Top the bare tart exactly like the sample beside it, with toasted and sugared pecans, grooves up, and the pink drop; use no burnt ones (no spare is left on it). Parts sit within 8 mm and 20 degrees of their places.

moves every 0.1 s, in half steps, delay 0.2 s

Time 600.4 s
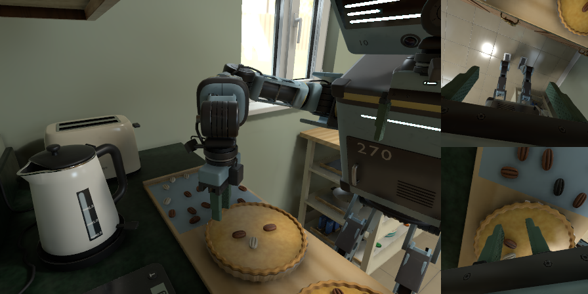C522 R497588366500600500545500589037e510526441 L587546355499600500437500577110e638506299

R442522558500534500500e491510542
R452528551500528500500e491516535
R464530535502522501500e494514519
R478526523502514501500
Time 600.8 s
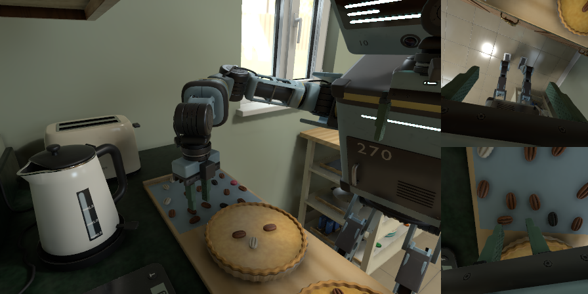C522 R483592380500600500568500574037e507528452 L587546355499600500437500577110e638506299

R489512509500506500500
R497506503
hold
hold
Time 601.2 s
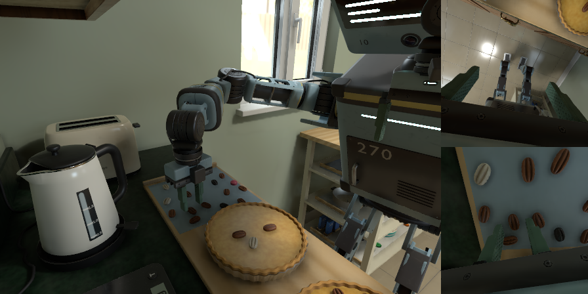C522 R479597385500600500574500567037e506530456 L587546355499600500437500577110e638506299

R500516500500502500500
R500530500500506500500
R500524500
hold
hold
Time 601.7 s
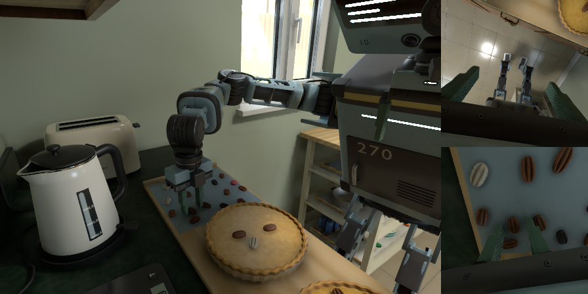C522 R479600385500600500575500566037e506532456 L587546355499600500437500577110e638506299

hold
R500500500500500500463
hold
hold
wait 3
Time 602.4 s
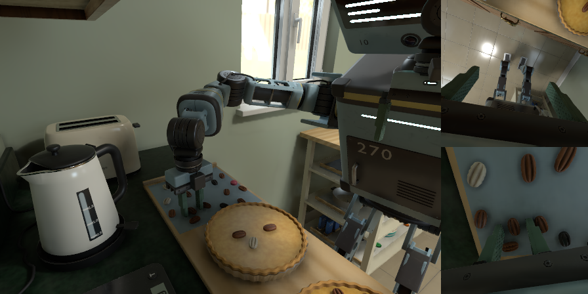C522 R479601384500600500576500565037e506533456 L587546355499600500437500577110e638506299

hold
hold
R500490500
R501470498
R511456491500496500500
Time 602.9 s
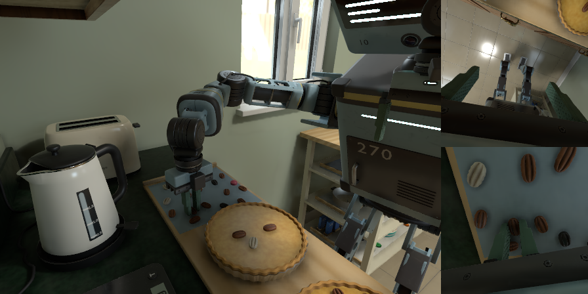C522 R479601384500600500576500565017e506533456 L587546355499600500437500577110e638506299

R524454478500490500500
R542462463500482500500e507474477
R560476448500474500500e510478464
R564488444500468500500
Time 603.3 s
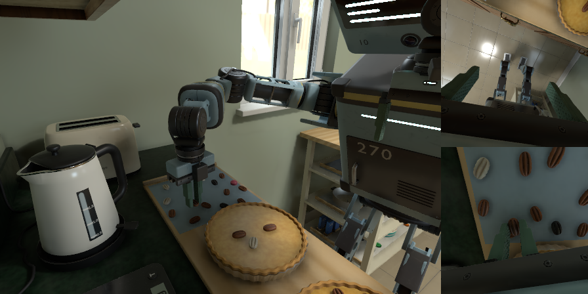C522 R481593382500600500573500568017e507529455 L587546355499600500437500577110e638506299

R558496447500466500500
R548502457500470500500
R537510469500478500500
R523510480498486499500
